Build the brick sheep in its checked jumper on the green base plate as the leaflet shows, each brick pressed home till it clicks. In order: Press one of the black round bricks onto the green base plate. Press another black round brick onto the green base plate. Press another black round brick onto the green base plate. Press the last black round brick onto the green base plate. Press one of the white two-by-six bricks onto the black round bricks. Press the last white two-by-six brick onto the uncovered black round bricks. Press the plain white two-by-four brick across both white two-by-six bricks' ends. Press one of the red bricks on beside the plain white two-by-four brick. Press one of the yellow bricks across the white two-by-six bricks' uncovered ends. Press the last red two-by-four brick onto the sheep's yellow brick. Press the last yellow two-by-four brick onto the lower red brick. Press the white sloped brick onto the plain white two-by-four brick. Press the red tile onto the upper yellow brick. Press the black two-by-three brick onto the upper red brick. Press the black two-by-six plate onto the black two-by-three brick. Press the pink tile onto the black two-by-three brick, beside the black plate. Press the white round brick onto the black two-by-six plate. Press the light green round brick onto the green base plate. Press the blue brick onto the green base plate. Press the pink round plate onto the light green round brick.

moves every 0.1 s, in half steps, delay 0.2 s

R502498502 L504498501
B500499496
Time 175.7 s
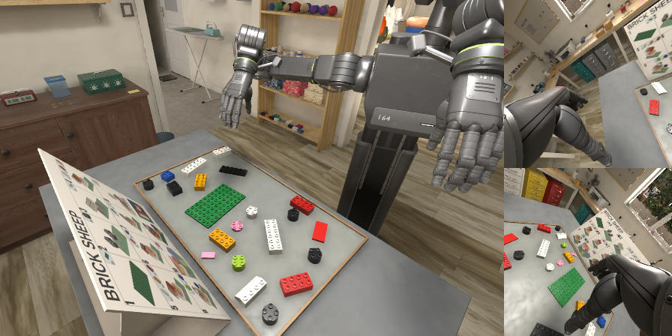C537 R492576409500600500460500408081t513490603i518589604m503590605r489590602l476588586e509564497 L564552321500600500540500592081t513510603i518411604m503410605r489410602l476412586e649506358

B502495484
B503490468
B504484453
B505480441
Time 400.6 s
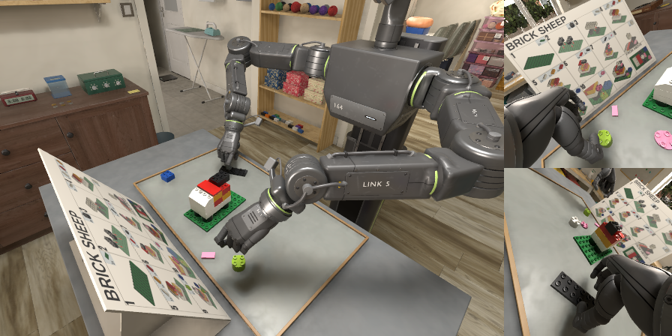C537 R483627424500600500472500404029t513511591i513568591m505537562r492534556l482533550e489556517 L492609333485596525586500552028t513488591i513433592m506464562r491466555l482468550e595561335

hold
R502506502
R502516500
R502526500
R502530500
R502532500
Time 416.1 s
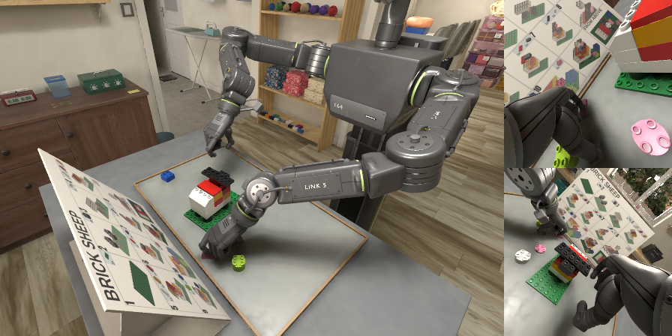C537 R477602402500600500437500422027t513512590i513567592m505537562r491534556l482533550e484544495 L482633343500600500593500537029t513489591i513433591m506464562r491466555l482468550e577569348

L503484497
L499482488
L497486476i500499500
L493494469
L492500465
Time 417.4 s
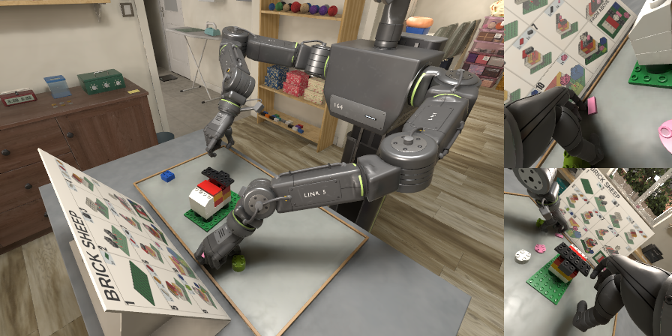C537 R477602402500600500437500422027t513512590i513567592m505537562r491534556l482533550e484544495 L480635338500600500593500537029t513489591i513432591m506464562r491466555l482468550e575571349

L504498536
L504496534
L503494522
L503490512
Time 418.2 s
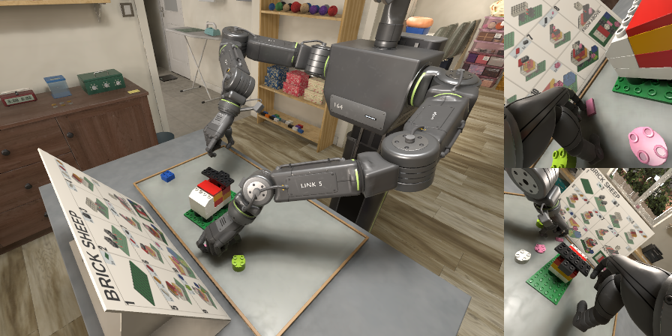C537 R477602402500600500437500422027t513512590i513567592m505537562r491534556l482533550e484544495 L480632345500600500593500537029t513489591i513432591m506464562r491466555l482468550e575569349

L502468502
L502480502
hold
hold
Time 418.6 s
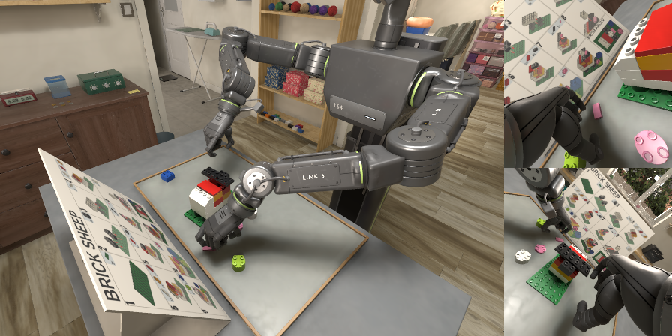C537 R477602402500600500437500422027t513512590i513567592m505537562r491534556l482533550e484544495 L480627345500600500593500537029t513489591i513432591m506464562r491466555l482468550e576565348

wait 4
L504498499
hold
hold
R514498509 L494494501500514500500
R527498519 L486492501500526500500
R544498533 L476490501500538500500
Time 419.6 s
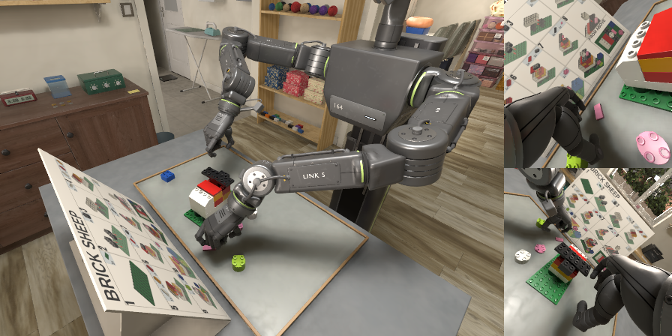C537 R477602402500600500437500422027t513512590i513567592m505537562r491534556l482533550e484544496 L480627344500600500593500536029t513489591i513432591m506464562r491466555l482468550e576565348

R557498545 L472492502500540500500
R564498549 L474500502500536502500
R565498551e507498533 L478508503500528502500
R557500543 L488510501
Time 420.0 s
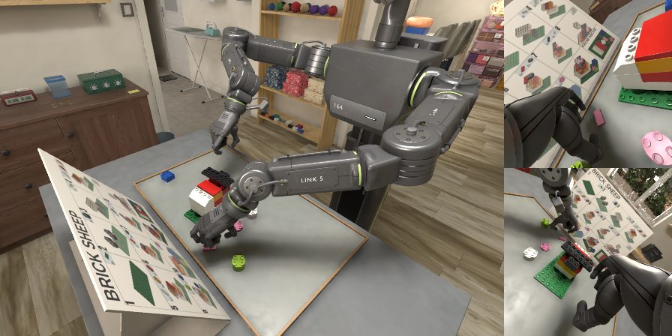C537 R485601408500600499437499422027t513512590i513567592m505537562r491534556l482533550e485545501 L476626345501600500599499517029t513489591i513432591m506464562r491466555l482468550e572568351

R547500535
R531500522
hold
hold
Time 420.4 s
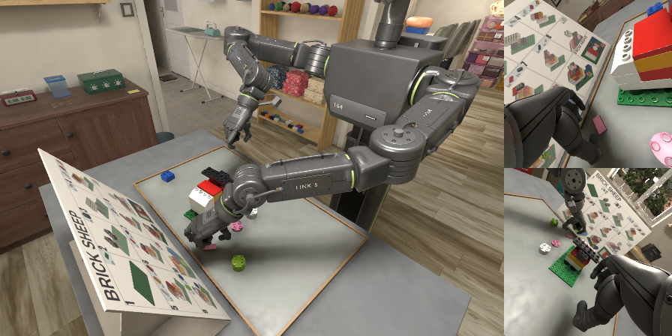C537 R492602414500600499437499422027t513512590i513567592m505537562r491534556l482533550e486545505 L474627345500600500599500510029t513489591i513432591m506464562r491466555l482468550e570569354

hold
hold
L504506501
L504516501
L504526501
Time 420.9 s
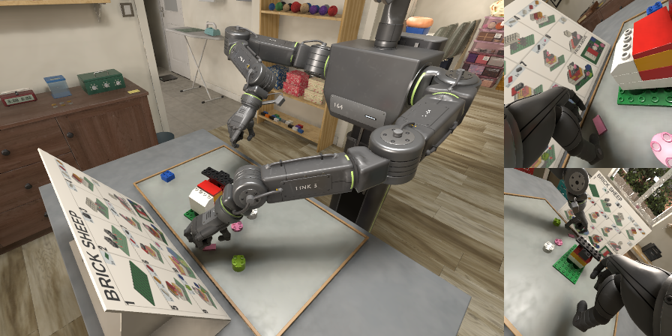C537 R493602415500600500437500422027t513512590i513567592m505537562r491534556l482533550e486545505 L474628345500600500599500510029t513489591i513432591m506464562r491466555l482468550e570570354

L502530502
L502532502
L502530502t500497500i500503500
L504524501t501494499i501505500
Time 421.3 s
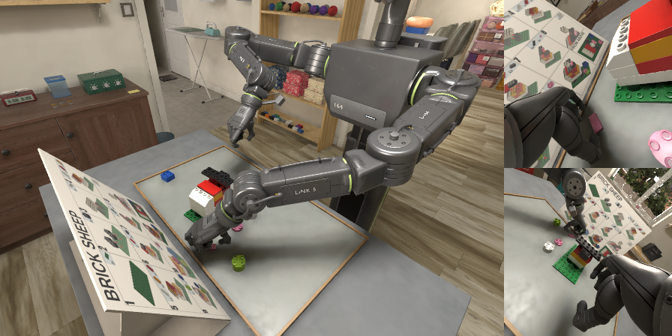C537 R493602415500600500437500422027t513512590i513567592m505537562r491534556l482533550e486545505 L473632345500600500599500510029t513489591i513432591m506464562r491466555l482468550e569572355

L504518501
Li501505500
L504504499t500498500i500505500
hold
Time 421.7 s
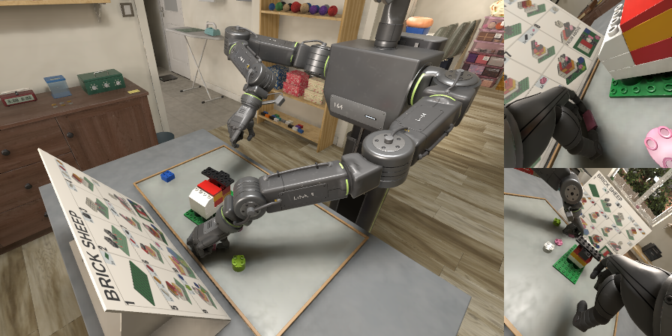C537 R493601415500600500437500422027t513512590i513567592m505537562r491534556l482533550e486545505 L473635345500600500599500510020t514484590i514438591m506464562r491466555l482468550e569574357

Lt499504500i500505500
hold
Lt500501500i500500501
Lt501496500i500501500m500500499r500500499
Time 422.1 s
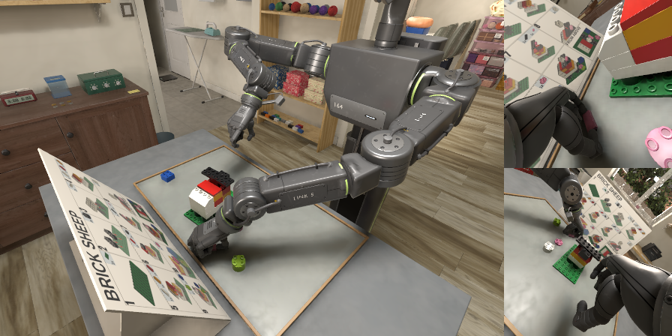C537 R493602415500600500437500422027t513512590i513567592m505537562r491534556l482533550e486545505 L473635345500600500599500510020t513486590i514442591m506464562r491466555l482468550e569574357

Lt501494500i501503499m500500497r500500497l501500498
hold
L504498501t501495499i501506499m500500497
L505482503t500495499m500500497r500500498l501499498
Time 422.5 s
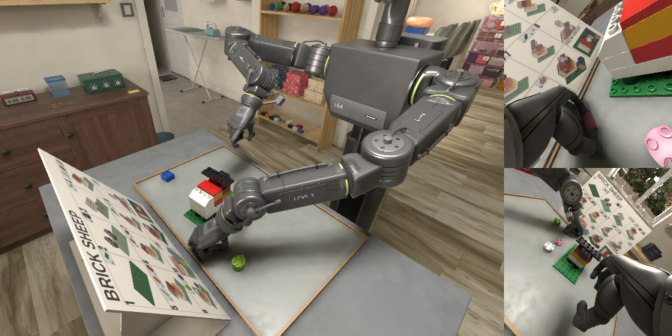C537 R493602415500600500437500422027t513512590i513567592m505537562r491534556l482533550e486545505 L473635345500600500599500510017t514483590i515442591m506464560r491466553l482468548e569574357

L506458507500502500500r500500498
L506430519500514500500m500500497r500500498l500500498
L509410533500528500500
L513400550500540500500m500500497r500500498l500500498e509454475
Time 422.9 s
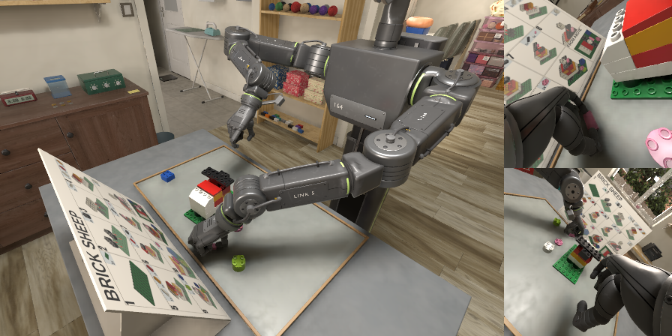C537 R493602415500600500437500422027t513512590i513567592m505537562r491534556l482533550e486545505 L473631345500600500600500509016t514482591i515442592m506464556r492466551l483467546e570572355

L516400564500548500500e512454479
L517406578500550500500
L518412590500552500500m500499499r500499498l500499499
L520422598502552500500
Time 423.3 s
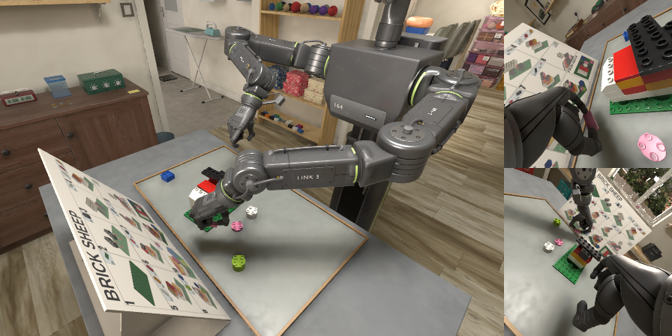C537 R493602415500600500437500422027t513512590i513567592m505537562r491534556l482533550e486545505 L475614356500600499599500483016t514481591i514442592m506464554r492466549l482467544e572565351

L521430604502552500500
L523442610502552500500
L523454614500552500500
L523478612500550500500
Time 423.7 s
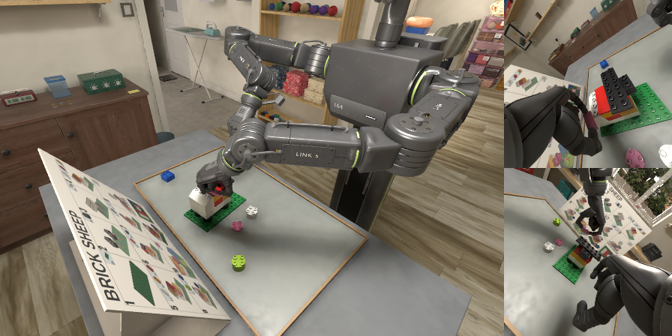C537 R493602415500600500437500422027t513512590i513567592m505537562r491534556l482533550e486545505 L477605369500600500592500460017t514481591i514442592m506463553r492465548l482466543e572561350

L521500604502544500500e480504521
L516524579502530498500e486512520
L511534549
L507530523
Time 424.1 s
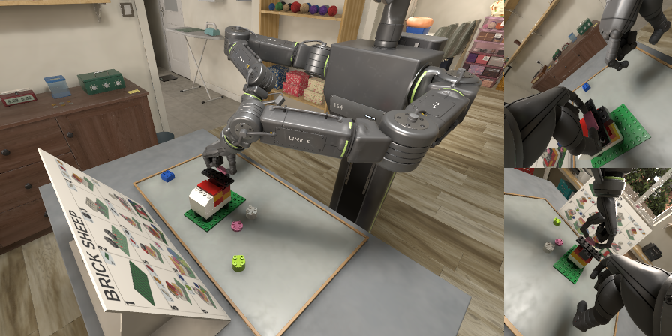C537 R493602415500600500437500422027t513512590i513567592m505537562r491534556l482533550e486545505 L480603386500600500579500439017t514481591i514442592m506463553r492465548l482466543e570561353

L506518509
hold
hold
hold
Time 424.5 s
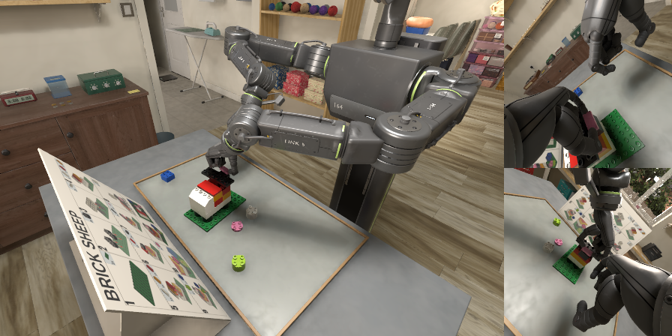C537 R493602415500600500437500422027t513512590i513567592m505537562r491534556l482533550e486545505 L480607388501600500578499437017t514481591i514442592m506463553r492465548l482466543e569563354

L500498500500498492500
L498498498502494483500
L496496499505492476500
L496496501505490476500
L498500500504492483500
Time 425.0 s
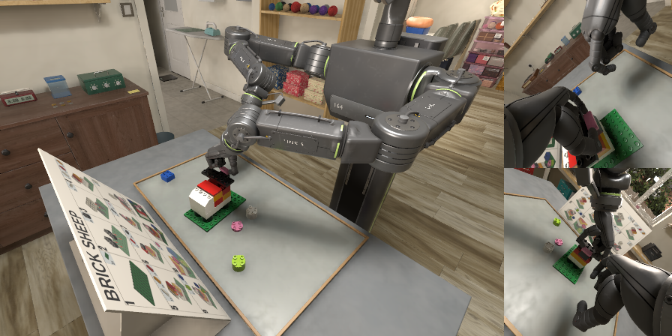C537 R493602415500600500437500422027t513512590i513567592m505537562r491534556l482533550e486545505 L480607388507600501579495439017t514481591i514442592m506463553r492465548l482466543e567562357

L502504500502496489500
hold
L503504497
L502502498
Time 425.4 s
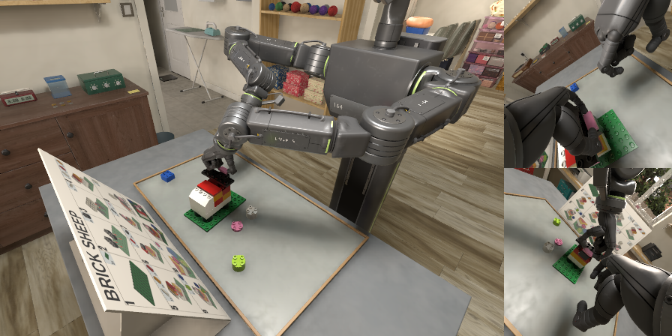C537 R493602415500600500437500422027t513512590i513567592m505537562r491534556l482533550e486545505 L480608389515599503580490441017t514481591i514442592m506463553r492465548l482466543e564562360

L500500498
L499502496
hold
hold
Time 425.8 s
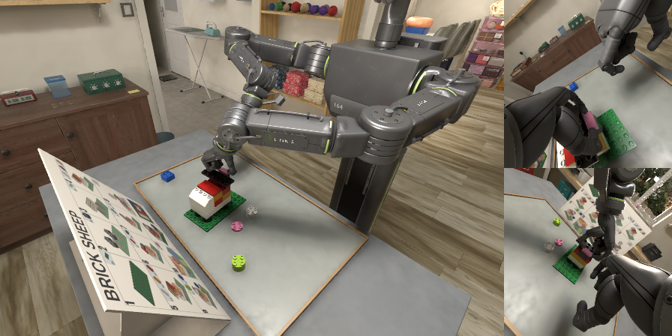C537 R493601415500600500437500422027t513512590i513567592m505537562r491534556l482533550e486545505 L480608388516599503580489441017t514481591i514442592m506463553r492465548l482466543e563562361

hold
L504500499t499497499i501505498r500499499l500499499
L504496499t500499500i500502500l500499500
Lt500501500i500499500r500501500l500500501
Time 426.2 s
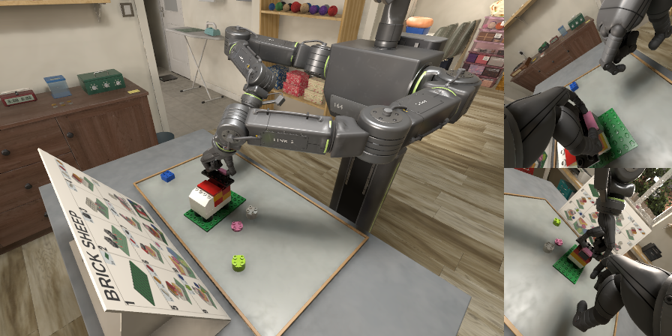C537 R493602415500600500437500422027t513512590i513567592m505537562r491534556l482533550e486545505 L479608388516599503580489441017t514481591i515442592m506463553r492465548l482466543e563562361

Lt500502500r500501501l500501501
Lt500503500i500498500
L504496499t500503500i500497500
L510486498501494504500t499505500i499493500m500500501r500500501
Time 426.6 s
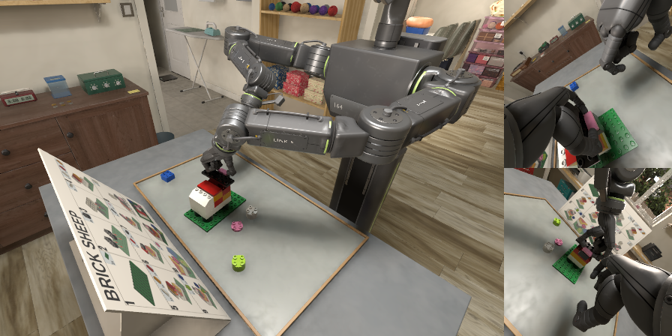C537 R493602415500600500437500422027t513512590i513567592m505537562r491534556l482533550e486545505 L479608388515599503580489441020t514484591i515440592m506463553r492466548l481466544e564562360

L515478493501486506500m500501505r500500503l501501502
L524478487501474512500m500501506l501501504
L529486483500466516500m500501506
L531500483500464518500m500500505r500500503l500500503
